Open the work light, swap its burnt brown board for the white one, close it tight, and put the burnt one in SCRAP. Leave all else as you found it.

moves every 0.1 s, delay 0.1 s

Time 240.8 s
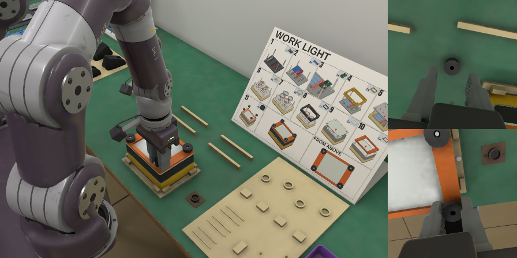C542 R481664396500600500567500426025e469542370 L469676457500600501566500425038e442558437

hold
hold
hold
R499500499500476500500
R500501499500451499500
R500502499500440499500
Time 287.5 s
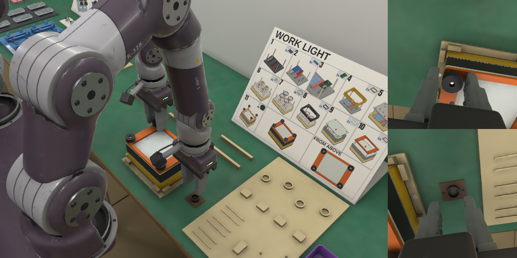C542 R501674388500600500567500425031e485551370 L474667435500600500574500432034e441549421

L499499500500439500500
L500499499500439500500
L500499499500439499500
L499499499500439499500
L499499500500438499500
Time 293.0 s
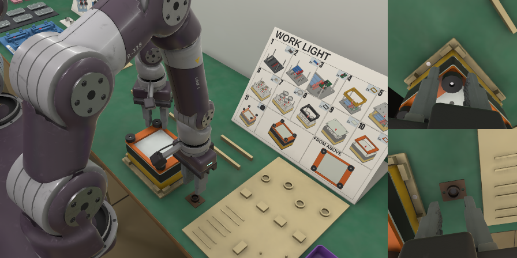C542 R501674388500600500567500425031e485551370 L474667435500600500600500493034e441549421

L499499499500439499500
L499499499500438499500
L499500500500438499500
L500500500500439499500
L500499500500439499500
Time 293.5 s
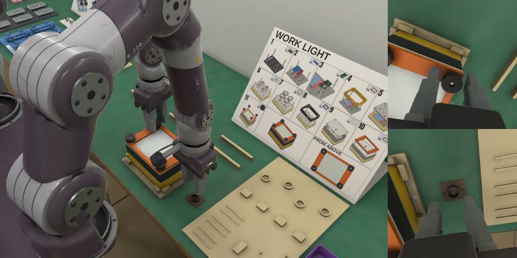C542 R501674388500600500567500425031e485551370 L474667435500600501539499592034e441550421

L499499499500443499500
L499499499500464500500
L499499499500486500500
hold
hold
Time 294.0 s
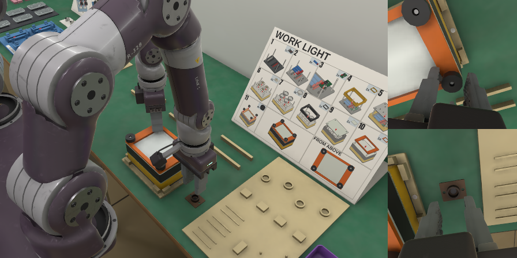C542 R501674388500600500567500425031e485551370 L474667435500600501485499599034e440550421

L499499500500526500482
L499499500500550500500
L499500500500561500500
L499500500500562501500
L499500500501562501500
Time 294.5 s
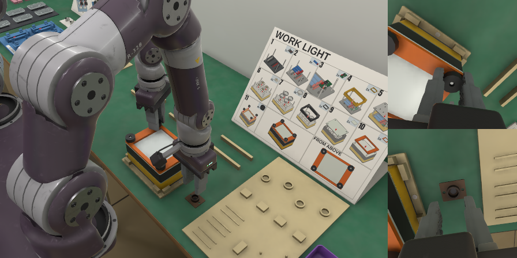C542 R501674388500600500567500425031e485551370 L474667435500600500551500586024e440549421

L499500500501561500500
L499500500500561500490
L499500500501561500500
L499500499501562500500
L499500500501562500500
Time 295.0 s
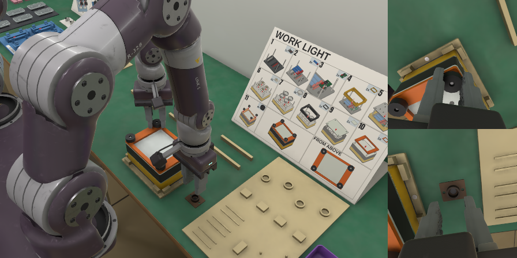C542 R501674388500600500567500425031e485551370 L474667435500600500600500491023e440550421

L499500500501561501500
L499500500501561501500
L499500500501562501500
L499500500501562501500
L499500500501561501500
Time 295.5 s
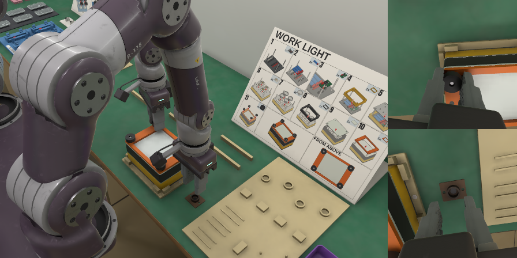C542 R501674388500600500567500425031e485551370 L474667435500600500535500406023e441550421

L499500500501561501500
L499500500501562501500
L499500500502562500500
L499500500501562500500
L499500500501559500500
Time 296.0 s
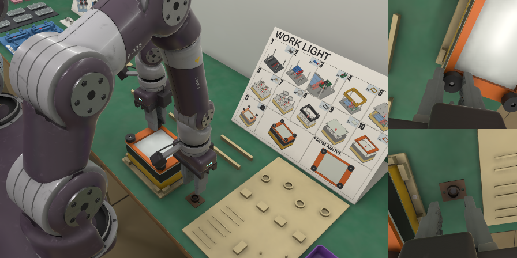C542 R501674388500600500567500425031e485551370 L474667435500600500431500428023e441550421

L499500500501545500500
L499499500500489500500
hold
hold
hold
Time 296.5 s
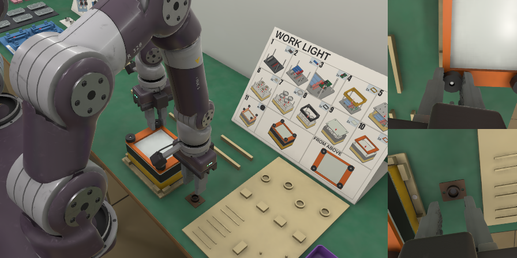C542 R501674388500600500567500425031e485551370 L474667435500600500416500445023e441550421

hold
R500508499 L500498499500498500511
R500516499 L500496499500495500500
R500520499 L499489500500480500500
R500519499 L497483501500464500500
R499515499 L487478505500455500500
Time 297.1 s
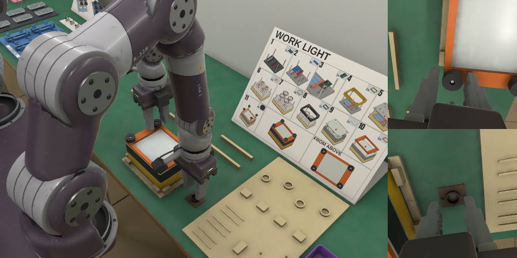C542 R501680387499600500567500425031e488555372 L474665435500600500424500435034e440548420

R499511499 L476476510499453500500
R499506500 L467480516499453500500
R499502500500500500469 L461485519500453500500
L460489520500453500500
L463490518500456501500
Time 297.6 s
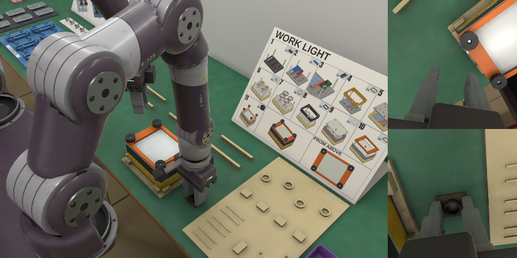C542 R501685388499600500567500426021e490560375 L459654442501600500506500400034e424538422

L476493511500472501500
hold
hold
hold
hold
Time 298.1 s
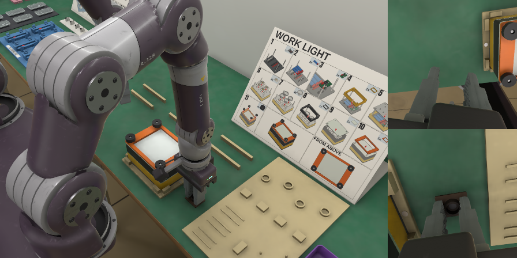C542 R501685388499600500567500425020e490560375 L452652446501600500539500408034e421536423

R499489499 L492498503500481500500
R499476499 L486496506500465500500
R499464499 L489496504500473500500
R500457498 L495498501500490500500
R507454494499502500500 L499500499500498500500
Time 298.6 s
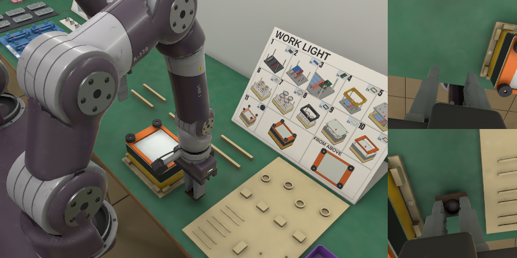C542 R501677387500600500567500425020e486553371 L448651448500600500566500425034e418536423

R515458487499504501500
R528472477500508501500 L500499499
R539485468500511500500
R545495463499513499500
R546498462499514499500
